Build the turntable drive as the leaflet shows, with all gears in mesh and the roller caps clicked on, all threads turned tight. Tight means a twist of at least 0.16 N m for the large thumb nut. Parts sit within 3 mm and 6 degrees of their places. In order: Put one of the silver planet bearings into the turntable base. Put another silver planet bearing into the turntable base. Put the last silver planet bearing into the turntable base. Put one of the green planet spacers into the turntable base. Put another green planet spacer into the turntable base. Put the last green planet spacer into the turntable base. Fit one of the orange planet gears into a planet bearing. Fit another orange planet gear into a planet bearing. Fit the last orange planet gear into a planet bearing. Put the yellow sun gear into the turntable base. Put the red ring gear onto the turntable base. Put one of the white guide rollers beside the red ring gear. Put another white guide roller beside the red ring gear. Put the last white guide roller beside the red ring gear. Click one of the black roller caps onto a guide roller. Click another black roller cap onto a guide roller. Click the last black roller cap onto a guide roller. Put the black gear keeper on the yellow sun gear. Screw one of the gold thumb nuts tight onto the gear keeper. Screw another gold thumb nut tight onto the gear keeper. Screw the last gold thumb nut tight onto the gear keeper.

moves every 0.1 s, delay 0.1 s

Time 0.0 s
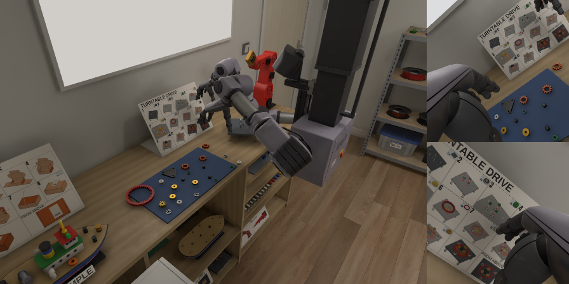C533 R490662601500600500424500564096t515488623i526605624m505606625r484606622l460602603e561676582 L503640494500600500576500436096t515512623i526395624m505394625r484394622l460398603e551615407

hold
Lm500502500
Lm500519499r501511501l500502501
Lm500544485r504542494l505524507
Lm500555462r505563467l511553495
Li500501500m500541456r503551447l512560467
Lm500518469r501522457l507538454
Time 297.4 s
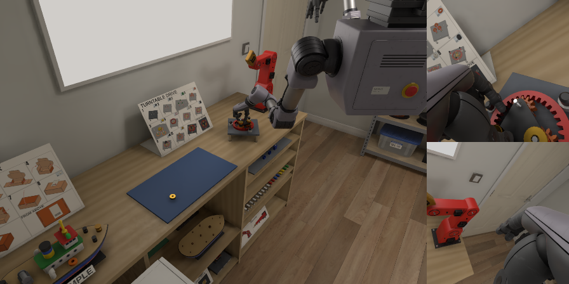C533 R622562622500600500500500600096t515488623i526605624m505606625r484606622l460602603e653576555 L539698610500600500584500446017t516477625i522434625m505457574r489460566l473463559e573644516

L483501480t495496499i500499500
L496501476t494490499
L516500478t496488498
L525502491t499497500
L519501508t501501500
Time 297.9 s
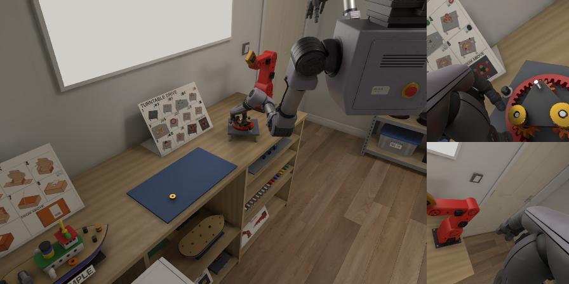C533 R621562622500600500500500600096t515488623i526605624m505606625r484606622l460602603e653576555 L537698600500600501584500446016t514475624i522432626m505457574r489460566l473463559e571648505

L516499518
L518500520
L503501522i499510498
L482501521i499509498
L475498509i500502500
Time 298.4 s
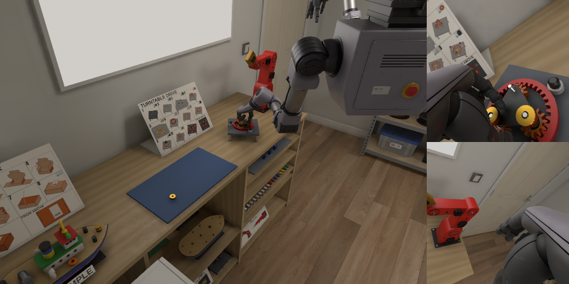C533 R622562622500600500500500600096t515488623i526605624m505606625r484606622l460602603e653576555 L544699607500600500584500446017t515475624i522431626m505457574r489460566l473463559e576646513

L483499491i500499501
L484501482i500498501
L482501480
L496501477t494490499
L515500477t497489499
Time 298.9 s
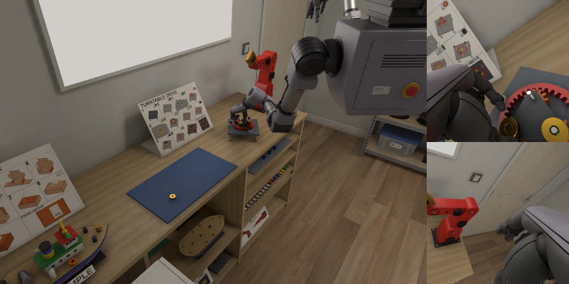C533 R622562622500600500500500600096t515488623i526605624m505606625r484606622l460602603e653576555 L534698605500600500584500446024t516484625i522432626m505457574r489460566l473463559e569646511

L519501484t500497500
Lt501501500
L500499500
hold
L502501501
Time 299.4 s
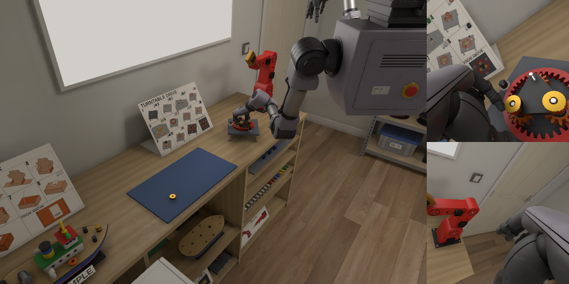C533 R622562622500600500500500600096t515488623i526605624m505606625r484606622l460602603e653576555 L539698598500600501584500446016t514475624i522432626m505457574r489460566l473463559e572649504

L506500508
L512500515
L517499518
L519500520
L502501521i499510498
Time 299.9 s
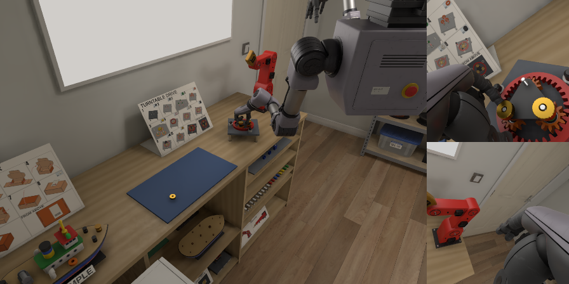C533 R621562622500600500500500600096t515488623i526605624m505606625r484606622l460602603e653576555 L542698603499600500584501446021t514475624i523423627m505457574r489460566l473463559e575647508

L482501521i499509498
L475499509i500501500
L482500491
L484501482t499498500
L482501480i500499500
